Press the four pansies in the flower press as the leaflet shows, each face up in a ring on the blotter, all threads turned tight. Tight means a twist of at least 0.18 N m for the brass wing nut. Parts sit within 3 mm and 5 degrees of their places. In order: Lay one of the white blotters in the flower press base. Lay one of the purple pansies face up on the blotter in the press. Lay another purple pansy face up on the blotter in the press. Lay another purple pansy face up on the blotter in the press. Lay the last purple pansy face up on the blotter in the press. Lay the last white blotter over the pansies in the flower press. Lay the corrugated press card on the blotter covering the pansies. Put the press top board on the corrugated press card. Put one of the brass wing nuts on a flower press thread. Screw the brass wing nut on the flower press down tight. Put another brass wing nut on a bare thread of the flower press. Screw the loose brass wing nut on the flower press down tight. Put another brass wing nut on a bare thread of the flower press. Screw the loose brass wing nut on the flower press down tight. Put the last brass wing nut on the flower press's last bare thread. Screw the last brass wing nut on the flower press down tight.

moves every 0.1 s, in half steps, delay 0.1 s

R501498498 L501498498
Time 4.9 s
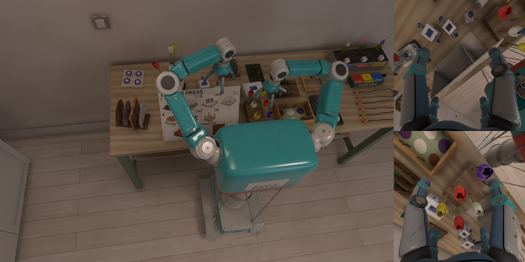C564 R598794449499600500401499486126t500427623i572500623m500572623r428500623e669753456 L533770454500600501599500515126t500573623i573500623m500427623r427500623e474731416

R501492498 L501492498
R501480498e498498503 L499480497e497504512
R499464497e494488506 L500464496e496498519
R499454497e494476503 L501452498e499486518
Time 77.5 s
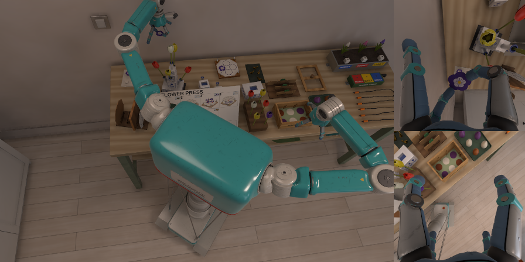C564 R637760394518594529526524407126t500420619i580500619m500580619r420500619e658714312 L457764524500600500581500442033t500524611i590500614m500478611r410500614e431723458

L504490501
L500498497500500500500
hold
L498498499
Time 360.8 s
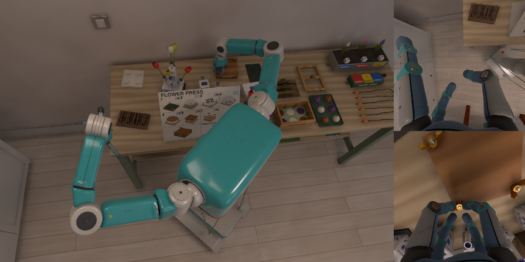C564 R541832518500600500545500411020t500483623i516500623m500517623r484500623e600753484 L411746357474594521563500577024t500519623i594500610m500482623r404500608e418727281

hold
R502508501500546500500
R500516500500592500500
R501512498501608498500
R501502498501608498500r499500500
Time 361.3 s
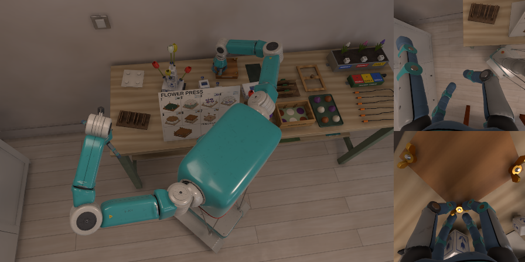C564 R541834518500600499493499400020t500483623i516500623m500517623r484500623e599755484 L411746357474594521563500577024t500519623i594500610m500482623r404500608e418727281

R499498497503610499500e499494502
R501498498502610501500
R501498498500610500500i501500500
R501498498500610500500
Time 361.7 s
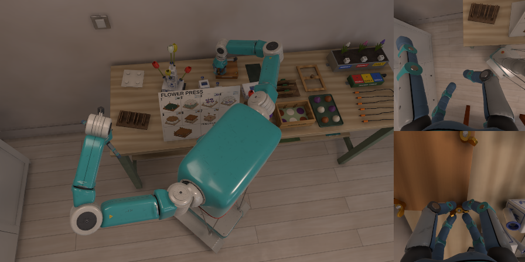C564 R541834518499600500429500430020t500483623i516500623m500517623r483500623e599754484 L411746357474594521563500578024t500519623i594500610m500482623r404500608e418727281

R498498499501608498500r501500500
R500498500501608498500
R501498498501610498500e499494502
R501498498502610501500
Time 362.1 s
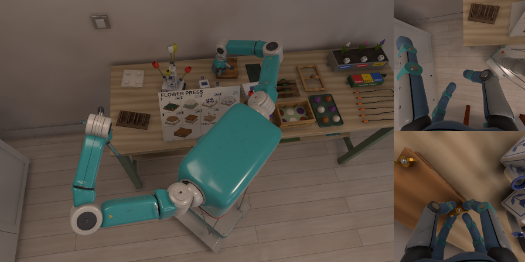C564 R541834518500600500401500515020t500483623i517500623m500517623r483500623e599754484 L412746357474594521563500577024t500519623i594500610m500482623r404500608e418727281

R500496500502610501500
R501496498501610498500i499500500
R501498498501610498500
R501498498500610500500
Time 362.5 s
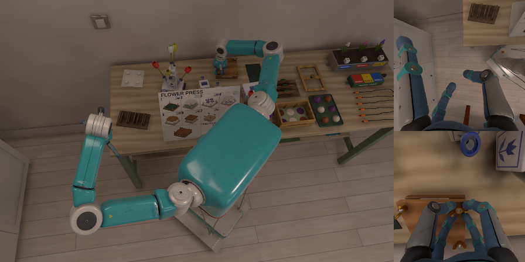C564 R541834518500600500444500583020t500483623i517500623m500517623r483500624e599754484 L411746357474594521563500577024t500519623i594500610m500482623r404500608e418727281

R501498498500610500500e496496502
R501498498501610498500r502500499
R501496498501608498500
R501496498503608499500
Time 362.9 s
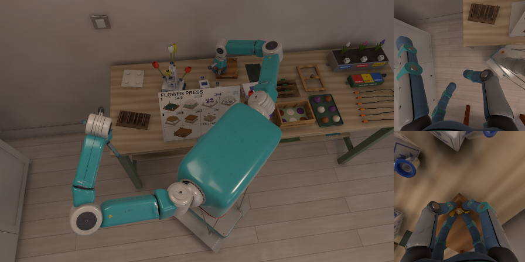C564 R541835518501600500513500599020t500483623i517500623m500517623r483500623e599753485 L411746357474594521563500577024t500519623i594500610m500482623r404500608e418727281

R501496498503610499500
R501496498502610501500
R501498498500610500500e497494501 Le500502500
R501494498500600500500
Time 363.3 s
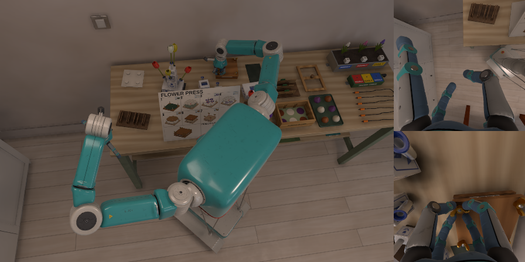C564 R541834518500600500581500558020t500483623i517500623m500517623r483500623e599754484 L411746357474594521563500578024t500519623i594500610m500482623r404500608e418727281

R500478500
R500464500500496500500
R500472500500440500500
R501488498500402500500
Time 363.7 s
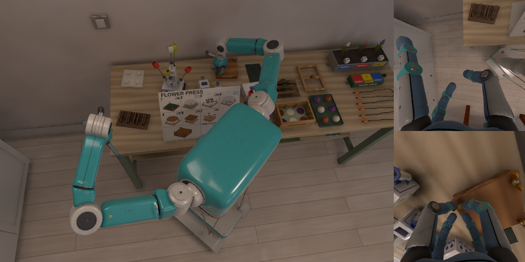C564 R541830518500600500588500547020t500483623i517500623m500517623r484500623e599751484 L412746357474594521563500578024t500519623i594500610m500482623r404500608e418727281

R503498499500388500500r499500500
R502498501499384502500
R501498498499382502500
R501498498499382502500e497498501
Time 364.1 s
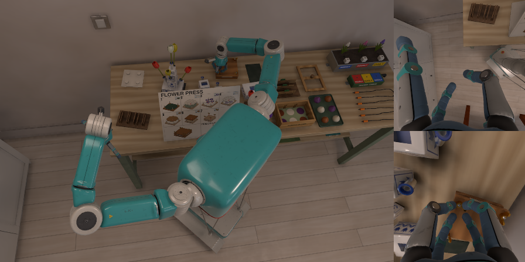C564 R541830518500600500522500598020t500483623i517500623m500517623r483500623e600752484 L411746357474594521563500577024t500519623i594500610m500482623r404500608e418727281

R503498499500384500500
R502496501500384500500
R501498498498382499500
R501498498497382501500
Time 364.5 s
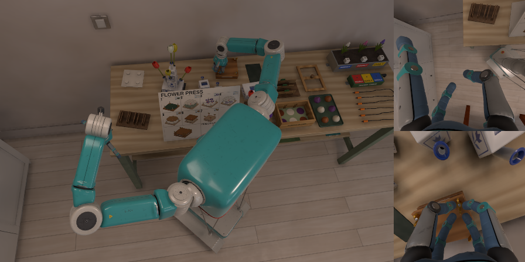C564 R541830518500600501448499585020t500483623i517500623m500517623r483500623e600751484 L411746357474594521563500577024t500519623i594500610m500482623r404500608e418727281

R500498500499384502500
R500498500499384502500e498496499
R501496498499382502500
R501496498500382500500
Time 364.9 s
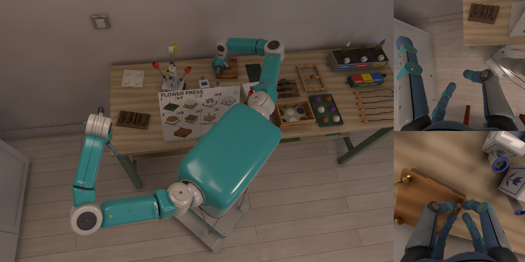C564 R541830518499600500400499503020t500483623i517500623m500517623r483500623e600751484 L411746357474594521563500578024t500519623i594500610m500482623r404500608e418728281

R501498498500384500500
R501498498499384502500
R502498501499382502500
R502498501500382500500
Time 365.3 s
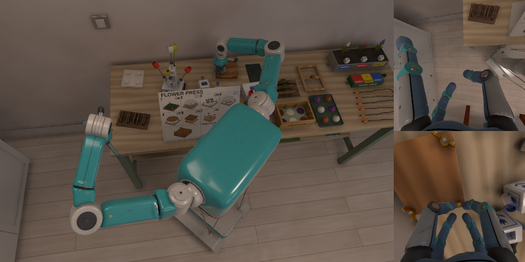C564 R541830518499600500426499433020t500483623i517500623m500517623r483500623e601752484 L411746357474594521563500577024t500519623i594500610m500482623r404500608e418728281

R500496500500384500500e498494499
R501498498500384500500
R501504498499384502500
R501514498497390501500
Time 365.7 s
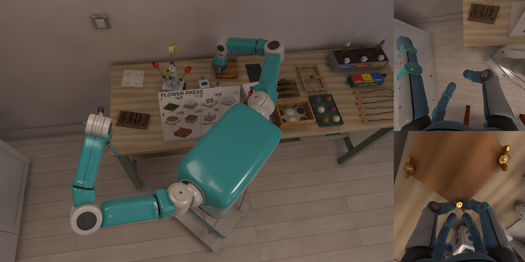C564 R541830518500600500516500401020t500483623i517500623m500517623r483500623e600752484 L411746357474594521563500577024t500519623i594500610m500482623r404500608e418727281

R500510500500432500500
R501502498500476500500
hold
hold
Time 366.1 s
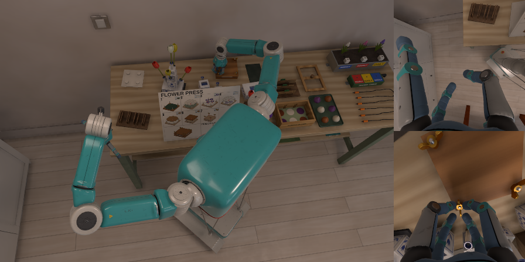C564 R541832518500600499545499411020t500483623i517500623m500517623r483500623e600754484 L411746357474594521563500577024t500519623i594500610m500482623r404500608e418727281

hold
hold
R500508500500546500500
R501516498503592499500
R501512498503608499500
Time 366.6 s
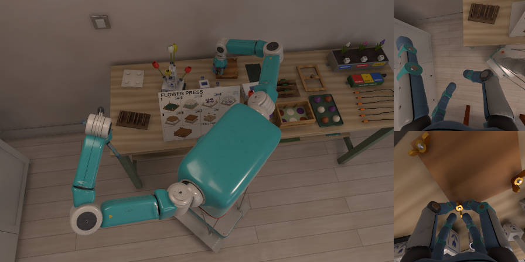C564 R541834518500600500513500401020t500483623i517500623m500517623r483500623e600755484 L412746357474594521563500577024t500519623i594500610m500482623r404500608e418727281

R500502500500608500500e496496502
R500498500500608500500
R501498498501610498500
R503498499501610498500
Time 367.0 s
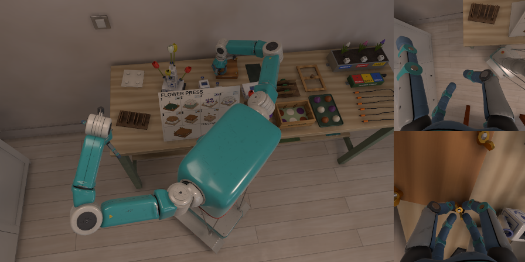C564 R541835518500600500445500417021t500483623i517500623m500517623r483500623e599754484 L411746357474594521563500578024t500519623i594500610m500482623r404500608e418728281

R501498498501610498500t500501499
R501498498501610498500
R501498498500610500500
R501498498502610501500e503494499
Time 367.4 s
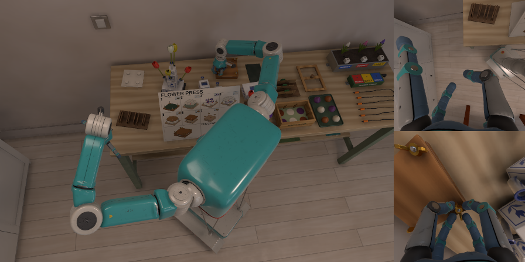C564 R541835518500600500401500484020t500483623i517500623m500517623r483500623e599755484 L411746357474594521563500577024t500519623i594500610m500482623r404500608e418728281

R501496498503610499500t500501500
R501496498501608498500
R501498498500608500500
R501496498500610500500
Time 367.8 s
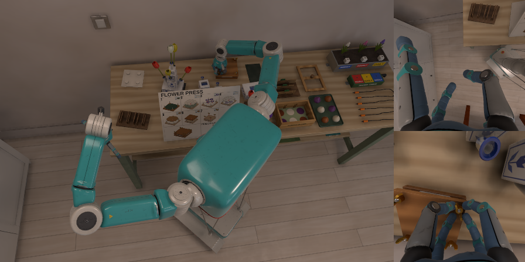C564 R541835518500600500421500561020t500484623i517500623m500517623r483500623e599754484 L411746357474594521563500577024t500519623i594500610m500482623r404500608e418727281

R499496497501610498500e496494502
R499498497501610498500
R500496500502610501500
R500496500502610501500
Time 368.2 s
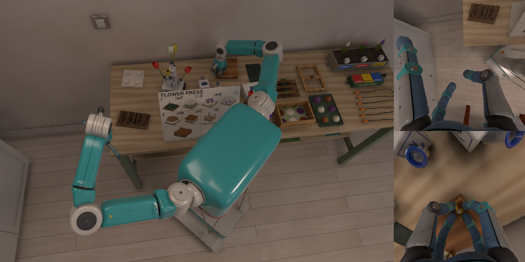C564 R541835518500600500502500600020t500484623i517500623m500517623r483500623e599754484 L411746357474594521563500577024t500519623i594500610m500482623r404500608e418727281

R501496498501610498500
R501498498501608498500
R500498500503610499500e498496503
R501498498503610499500m500499500
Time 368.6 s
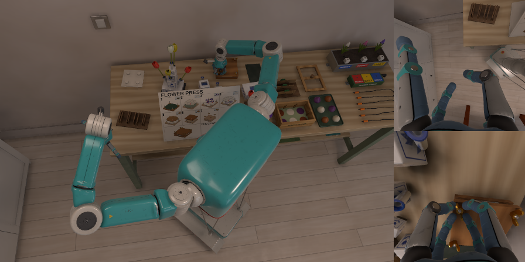C564 R541835518501600500567500574020t500484623i517500623m500517623r483500623e599754484 L411746357474594521563500578024t500519623i594500610m500482623r404500608e418727281

R501494498500600500500t500499500
R503480499
R503464499500496500500
R501470498500440500500m500498499
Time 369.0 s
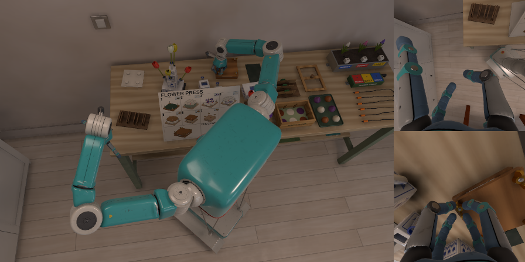C564 R541831518500600500595500532021t500483623i517500623m500517624r483500623e600752484 L411746357474594521563500577024t500519623i594500610m500482623r404500608e418727281

R501488498500402500500
R500498500499386502500e497498501
R500498500499384502500m500501500
R502496501499384502500
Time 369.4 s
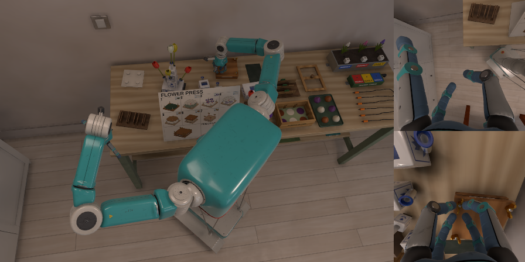C564 R540830518500600500552500585020t500483623i517500623m500516623r483500623e600751484 L411746357474594521563500577024t500519623i594500610m500482623r404500608e418727281

R503498499500382500500
R503498499500382500500
R501498498499384502500
R501498498497384501500e498496499
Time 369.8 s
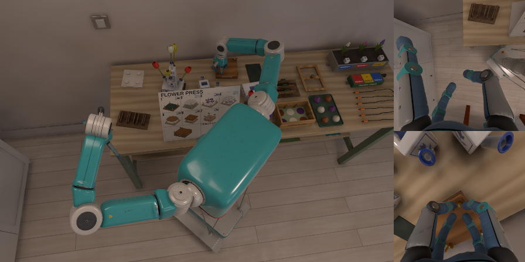C564 R541830518500600501468499595021t500483623i517500623m500517623r483500623e600752484 L411746357474594521563500577024t500519623i594500610m500482623r404500608e418727281

R501496498499382502500
R500496500500382500500m500499500
R501498498500384500500
R501498498499384502500
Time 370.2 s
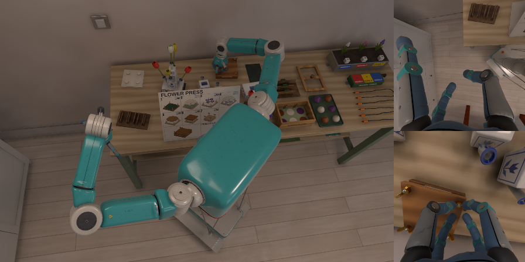C564 R541830518500600500406500535021t500483623i517500623m500517623r483500623e600752484 L411746357474594521563500578024t500519623i594500610m500482623r404500608e418727281

R503498499497382501500
R500498500500382500500
R500498500500384500500e496496500
R501498498499384502500
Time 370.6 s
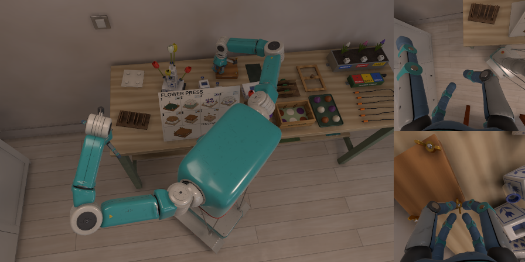C564 R541830518500600500419500441020t500483623i517500623m500516623r483500623e600752484 L411746357474594521563500577024t500519623i594500610m500482623r404500608e418727281

R500496500499382502500
R503498499500382500500
R502498501500384500500
R501506498499384502500
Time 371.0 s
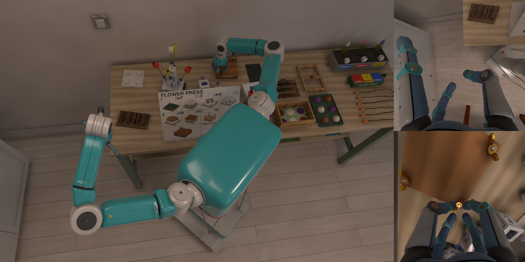C564 R541830518500600500483500401020t500483623i517500623m500516623r483500623e600753484 L412746357474594521563500577024t500519623i594500610m500482623r404500608e418727281

R501512498497390501500
R501508498500430500500
hold
hold
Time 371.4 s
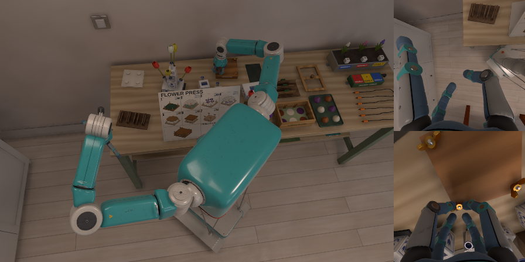C564 R541832518500600500545500411020t500483623i516500623m500516623r483500623e600754484 L411746357474594521563500577024t500519623i594500610m500482623r404500608e418727281

hold
hold
R502508501500546500500e493500503
R500518500500592500500e495502501
R499512497500608500500e497504501
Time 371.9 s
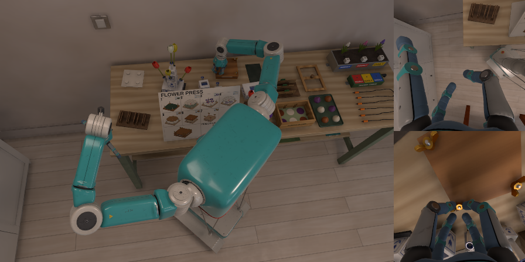C564 R541833518500600500523500403020t500483623i516500623m500516623r483500623e599754484 L411746357474594521563500577024t500519623i594500610m500482623r404500608e418727281

R501502498500608500500e500502500
R501498498501608498500
R499498497501610498500
R499498497501610498500
